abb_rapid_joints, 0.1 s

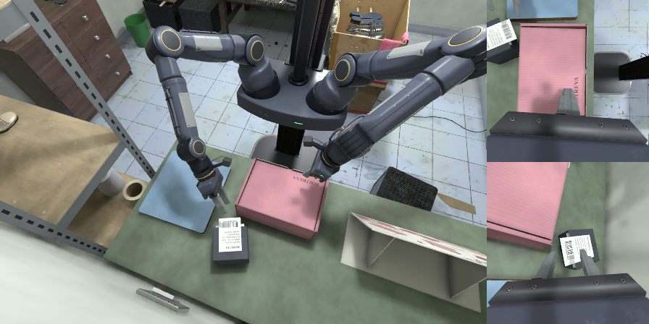R joints 21 55 28 88 -9 21 63, 619 -83 136, 36 57 -74, 80 22 56, 46. L joints 36 35 48 110 146 -48 -66, 443 145 194, 2 -37 -93, -100 7 -5, 0. Torso joints 583. Base. Camera 880 119 933, -47 -22 -85, -35 94 -5
T_ROB_R: MoveAbsJ [20.7,54.8,28.0,87.8,-9.1,20.8,62.5], vmax, fine, tool0;
T_ROB_R: g_MoveTo 46.4;
T_ROB_L: MoveAbsJ [36.4,35.4,48.3,110.0,146.3,-47.8,-65.7], vmax, fine, tool0;
T_ROB_L: g_MoveTo 0.0;
Set_torso [582.7];
Set_base [0.0,0.0,0.0];

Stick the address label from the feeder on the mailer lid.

T_ROB_R: MoveAbsJ [21.4,53.4,27.5,92.7,-11.6,11.7,60.0], vmax, fine, tool0;
T_ROB_L: MoveAbsJ [40.0,44.9,52.3,97.0,146.7,-56.0,-72.5], vmax, fine, tool0;
T_ROB_L: g_MoveTo 0.2;
Set_base [0.1,0.1,0.0];
